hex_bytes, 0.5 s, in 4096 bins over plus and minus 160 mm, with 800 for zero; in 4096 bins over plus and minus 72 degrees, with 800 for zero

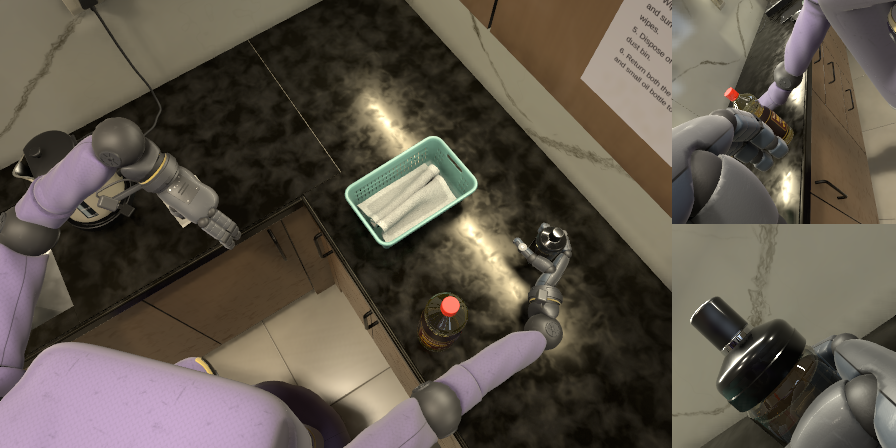R 337 1049 388, -42 4 90, 91 0 42, 46, tips 17 -2 106, 26 60 107, 7 60 107. L -286 789 326, 0 100 0, -88 0 47, 83, tips 17 11 104, 26 -92 107, 7 -92 107. Camera 1108, -8 92 38, 100 8 0

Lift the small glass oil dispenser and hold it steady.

800800801800800800A757FF8B280C8007817DA8007B47E7800800800800800800000800800800800800800800800800
